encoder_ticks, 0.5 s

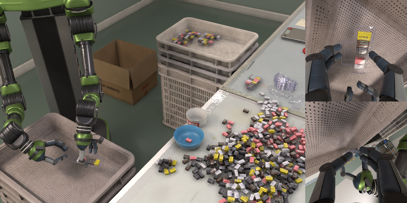R joints -12 38 72 32 -76 -131, 675 91 813, -23 84 -50, -88 4 47, 16, tips 0 -17 146, 12 16 147, -12 16 147. L joints 1 36 86 14 -84 160, 709 201 793, 0 0 -100, 92 -38 0, 64, tips 0 39 145, 12 -42 147, -12 -42 147. Torso joints 408. Camera 1771 403 1880, -79 7 -61, 14 99 -6
1907,2479,2869,2417,1189,563,16,0,-17,146,12,16,147,-12,16,147,2055,2455,3031,2213,1089,3873,64,0,39,145,12,-42,147,-12,-42,147,408

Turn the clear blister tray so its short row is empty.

1907,2479,2869,2417,1189,563,16,0,-17,146,12,16,146,-12,16,146,2052,2452,3029,2217,1093,3869,49,0,33,145,12,-36,146,-12,-36,146,408
